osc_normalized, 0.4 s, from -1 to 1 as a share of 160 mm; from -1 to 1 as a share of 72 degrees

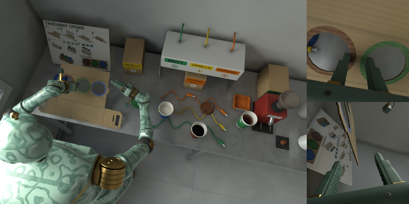R 563 -72 170, 31 93 20, -56 1 83, 60. L 513 174 138, 55 -1 -84, -3 -100 0, 30. Base. Camera 45 -398 1277, 37 6 -93, 20 -98 1

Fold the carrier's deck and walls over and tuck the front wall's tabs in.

[0.015, 0.044, 0.008, 0.000, 0.000, 0.000, -0.09, -0.008, 0.003, 0.003, -0.001, -0.003, 0.000, 0.63, 0.000, 0.000, 0.000]
